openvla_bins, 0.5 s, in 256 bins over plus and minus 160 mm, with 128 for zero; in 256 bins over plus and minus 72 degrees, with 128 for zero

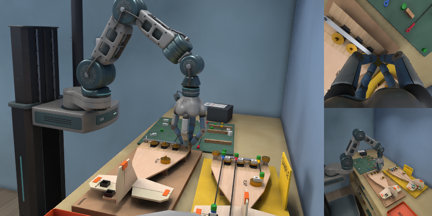R 92 112 1126, -3 97 24, 94 11 -32, 17, tips 0 -18 157, 19 0 157, 0 19 158, -18 0 157. Base. Camera 1254, 4 -97 -24

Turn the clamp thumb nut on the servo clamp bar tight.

128 127 128 124 231 153 4 128 128 128 128 128 128 128 128 128 128 128 128 128 128 128
